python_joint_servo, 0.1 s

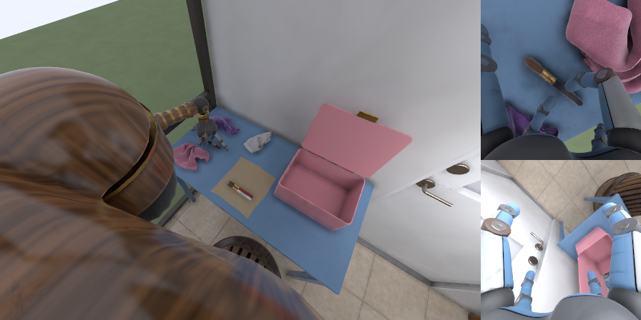R joints 78 99 -80 100 100 -98 -67, 604 -542 1289, 0 0 -100, 0 100 0, 195, tips 0 -110 179, 109 0 179, 0 109 179, -109 0 179. L joints 88 61 -103 90 60 -78 8, 538 598 816, -1 0 -100, -100 1 1, 30, tips 0 25 163, 146 0 158, 0 -24 163, -143 0 160. Torso joints 459. Base. Head 35 58. Camera 92 40 1685, 43 30 -85, 57 -82 0
right.servo_j([1.367, 1.720, -1.394, 1.743, 1.750, -1.716, -1.168])
right.gripper.move(0.195)
right.move_thumb(0.000, -0.110, 0.179)
right.move_index(0.109, 0.000, 0.179)
right.move_middle(0.000, 0.109, 0.179)
right.move_ring(-0.109, 0.000, 0.179)
left.servo_j([1.532, 1.056, -1.803, 1.567, 1.050, -1.370, 0.145])
left.gripper.move(0.030)
left.move_thumb(0.000, 0.025, 0.163)
left.move_index(0.146, 0.000, 0.158)
left.move_middle(0.000, -0.024, 0.163)
left.move_ring(-0.143, 0.000, 0.160)
torso.move(0.459)
base.move(0.000, 0.000, 0.000)
head.move(0.612, 1.012)

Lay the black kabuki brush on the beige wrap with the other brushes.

left.servo_j([1.528, 1.044, -1.808, 1.546, 1.039, -1.356, 0.136])
left.move_index(0.146, 0.000, 0.157)
left.move_middle(0.000, -0.025, 0.163)
left.move_ring(-0.147, 0.000, 0.156)
head.move(0.611, 1.012)
